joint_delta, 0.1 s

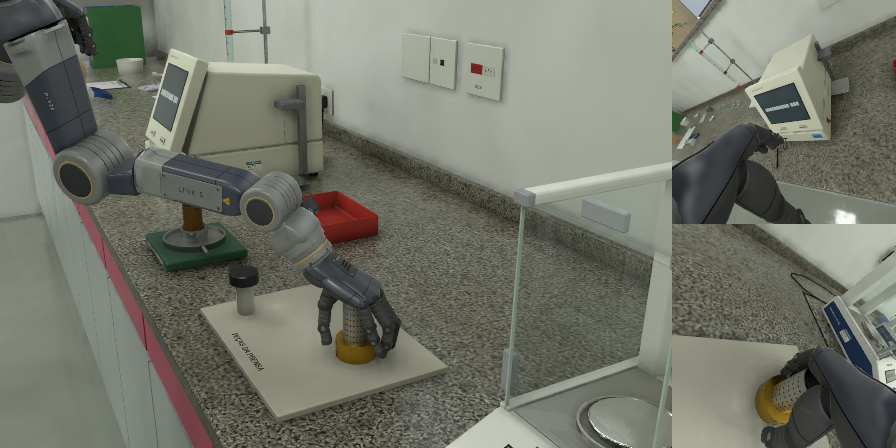R joints 49 19 38 67 -4 -46 -14, 219 -672 34, -2 -1 -100, 29 -96 0, 69, tips 15 5 125, 21 89 126, 4 89 125, -12 89 122, -27 87 110. L joints -54 59 57 112 -44 -98 -31, 492 141 370, 0 0 -100, -100 0 0, 96, tips 15 12 123, 21 -106 124, 4 -106 125, -13 -107 122, -28 -104 102. Torso joints 828. Base. Camera -598 -1092 550, 82 45 -35, 48 -88 -1

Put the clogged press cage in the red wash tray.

R508500495513520482467501t500500500i500500500r500500500l499503499 B500500500
